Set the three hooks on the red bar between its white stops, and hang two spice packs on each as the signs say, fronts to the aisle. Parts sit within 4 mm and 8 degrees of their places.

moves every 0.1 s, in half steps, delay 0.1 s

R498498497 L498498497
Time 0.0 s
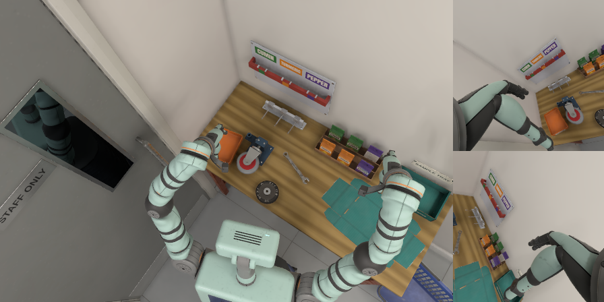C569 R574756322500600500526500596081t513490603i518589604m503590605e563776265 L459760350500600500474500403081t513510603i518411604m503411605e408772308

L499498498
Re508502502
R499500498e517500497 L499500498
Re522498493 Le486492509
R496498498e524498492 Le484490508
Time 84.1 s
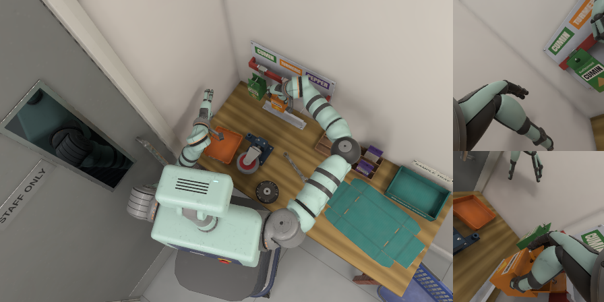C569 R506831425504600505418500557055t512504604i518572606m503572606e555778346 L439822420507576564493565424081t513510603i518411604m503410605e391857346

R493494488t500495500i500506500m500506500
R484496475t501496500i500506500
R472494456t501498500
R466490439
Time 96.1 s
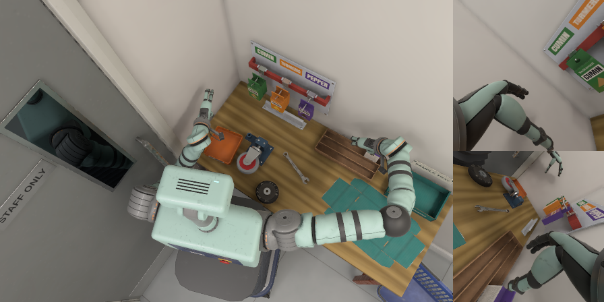C569 R588848374510598515419499558066t513500604i518579606m503579606e582776293 L440822420507576564493565424081t513510603i518411604m503410605e391857346

R554522511
R529510505
R511502503501500497500
hold
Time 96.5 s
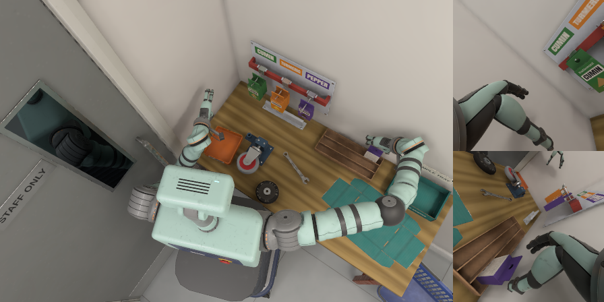C569 R601854376511598516419500558066t513500604i518579606m503579606e581784301 L440822420506576564493565424081t513510603i518411604m503410605e391857346

hold
hold
hold
R497508499
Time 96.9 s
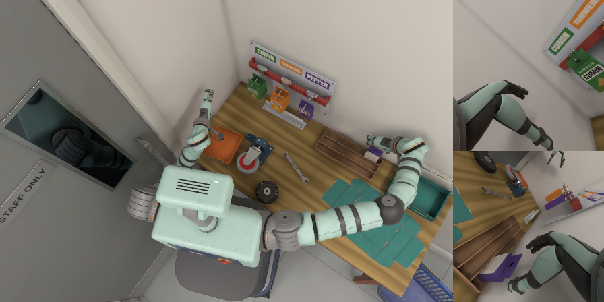C569 R602854376511598516419500558066t513500604i518579606m503579606e581784301 L440822420506576564493565424081t513510603i518411604m503410605e391857346

R497522499
R497532499
R497536499
R499538498
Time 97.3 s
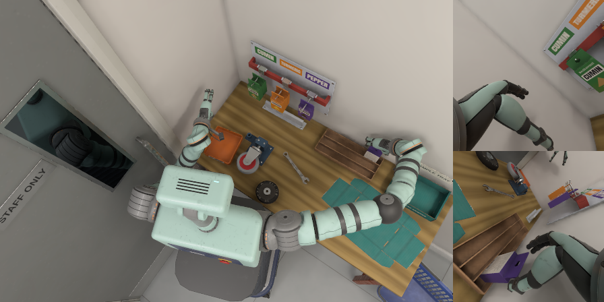C569 R602860377511598516418500558066t513500604i518579606m503579606e581787302 L440822420506576564493565424081t513510603i518411604m503410605e391857346

R496536498t500503500i500498500m500498500
R496530498t500506500i500496500m500495500
R497522499
R497510499t500505500i500496500m500495500
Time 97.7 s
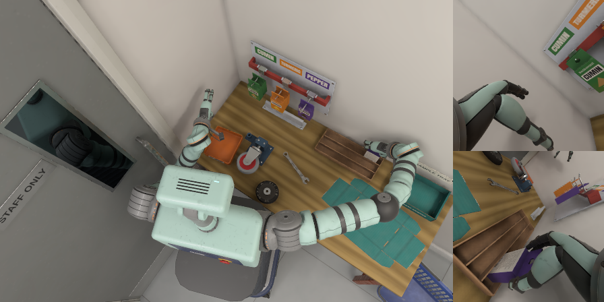C569 R602869377511598516419500558060t513503604i518576606m503576606e580793305 L440822420507576564493565424081t513510603i518411604m503410605e391857346

Rt500505500i500496500m500495500
Rt500505500i500496500m500495500
Rt499500500i500496500m500500499
Rt500502500i499500500m500499499
Rt500507500i500498500m500498499
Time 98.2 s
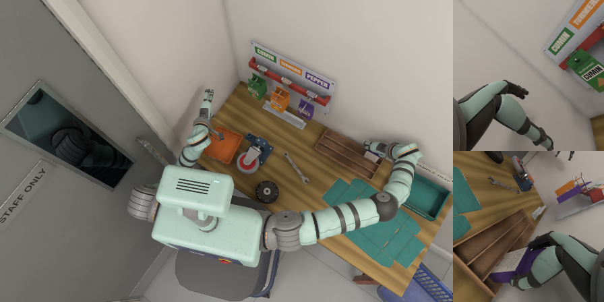C569 R602870377511598516419500558053t513506604i518572606m503572606e580794305 L440822420506576564493565424081t513510603i518411604m503410605e391857346

R497494499t501513500i500495500m500496500
R497492499t501513499i500493500
R496490498m501495500
R496480498t500511499i500492499m501494499
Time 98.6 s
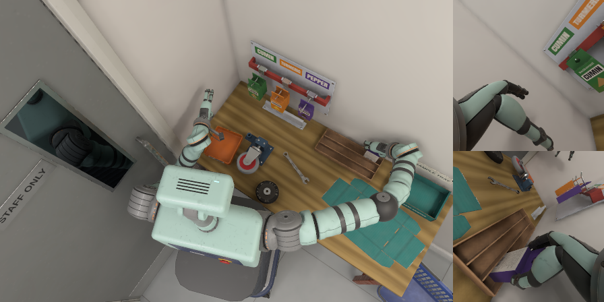C569 R602869377511598516419500558052t513508605i518572606m503573605e580794305 L440822420506576564493565424081t513510603i518411604m503410605e391857346

R496468498
R496446498m500494499
R495428496
R488430489500498500500
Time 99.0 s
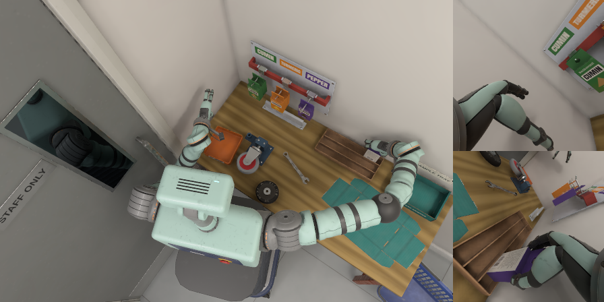C569 R602863377512598516419500558051t513508604i518572605m504572605e581789303 L440822420506576564493565424081t513510603i518411604m503410605e391857346

R478440481500494500500
R458460467500484500500
R438480454498474501500
R422486440498466501500
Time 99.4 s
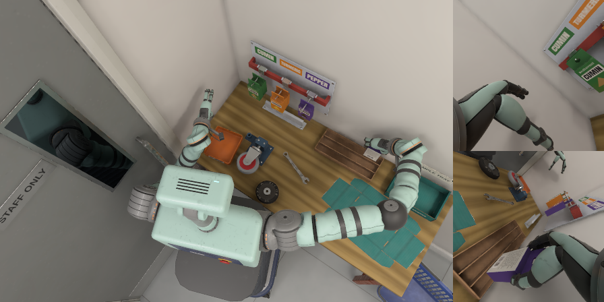C569 R597851373511598517415501553051t513508604i518572605m503572605e582780295 L440822420506576564493565424081t513510603i518411604m503410605e391857346

R410486431498460501500
R403484436498452501500
R402484446498444501500
R412480468497438502500
